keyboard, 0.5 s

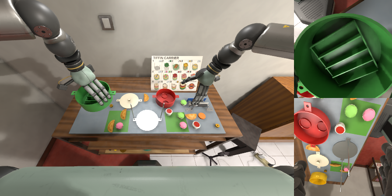R 241 422 374, -38 93 -4, 25 7 -97, 126, tips 0 -75 145, 23 74 147, 0 74 147, -23 74 147. L -262 378 324, 5 100 -3, -82 5 57, 126, tips 0 90 135, 23 -83 141, 0 -85 139, -23 -82 142. Base. Head 0 52. Camera 700, 0 79 61, 100 0 0

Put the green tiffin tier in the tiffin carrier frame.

R> d1 L> d132 r9 w2
